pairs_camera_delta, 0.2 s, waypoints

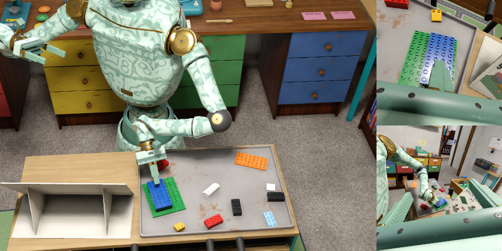R -471 -238 1648, 91 38 -19, -32 33 -89, 110. L -120 208 1788, 23 97 -2, -95 22 -23, 0. Base. Camera 1490, 2 -70 -71

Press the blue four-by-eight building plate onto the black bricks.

R: position x=+0 y=+1 z=+0 | L: position x=-5 y=-6 z=+14 rotation rx=+0.0 ry=+0.0 rz=-0.2 grip=+1 | base forward=+0 left=+0 turn_left=+0.0
